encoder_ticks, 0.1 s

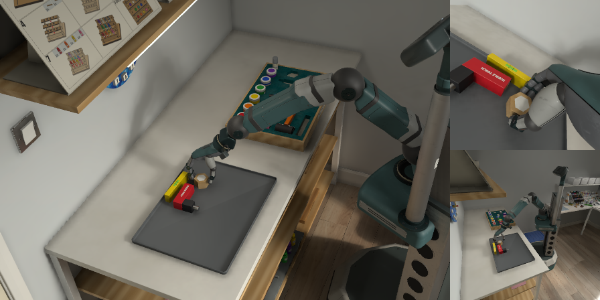R joints -46 40 83 17 25, 524 519 33, -12 25 -96, 90 44 0, 48, tips 15 16 124, 21 79 125, 4 79 126. Torso joints 470. Base. Camera -615 1258 1338, 60 -45 -66, -63 -77 -6
1526,2501,2992,2246,2336,48,15,16,124,21,79,125,4,79,126,470,0,0,2048

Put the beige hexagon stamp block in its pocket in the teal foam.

1523,2499,2991,2254,2306,43,15,18,124,21,76,125,4,77,126,470,0,0,2048
